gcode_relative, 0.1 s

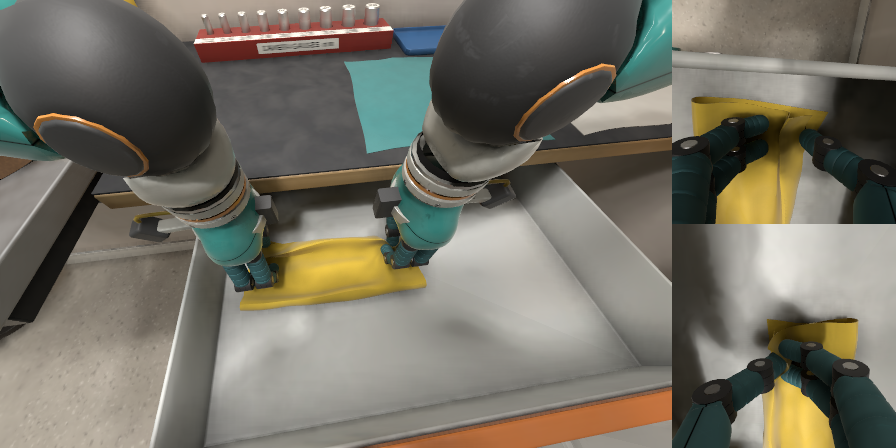R 311 -112 747, 11 -1 -99, -99 0 -11, 0, tips 0 -6 146, 12 4 147, -12 4 147. L 325 73 739, 12 0 -99, 99 2 12, 25, tips 0 22 146, 12 -21 146, -12 -21 146. Base. Head -8 57. Camera 177 -10 1028, 53 -8 -84, -14 -99 0

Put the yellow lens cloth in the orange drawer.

T2 G91 G1 X0.0 Y0.0 Z0.0 A0.0 B0.0 C0.0 S19.4
T2 M100 (thumb) 0.0 -6.1 -0.2
T2 M100 (index) 0.0 4.6 -0.2
T2 M100 (middle) 0.0 5.1 -0.6
